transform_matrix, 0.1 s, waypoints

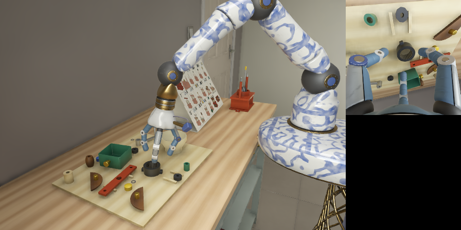R 477 374 79, 12 16 -98, 58 79 20, 74, tips 0 -45 147, 39 23 147, -39 22 146. Base. Camera 78 971 475, 46 -81 -35, -87 -49 -2
matrix: -0.808 0.576 0.125 0.477 0.589 0.792 0.160 0.374 -0.007 0.203 -0.979 0.079; gripper: 0.074; thumb: 0.000 -0.045 0.147; index: 0.039 0.023 0.147; middle: -0.039 0.022 0.146
base: 0.000 0.000 0.000

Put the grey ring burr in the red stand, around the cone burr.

matrix: -0.809 0.574 0.128 0.477 0.588 0.791 0.169 0.374 -0.004 0.211 -0.977 0.069; index: 0.040 0.022 0.147; middle: -0.039 0.023 0.147
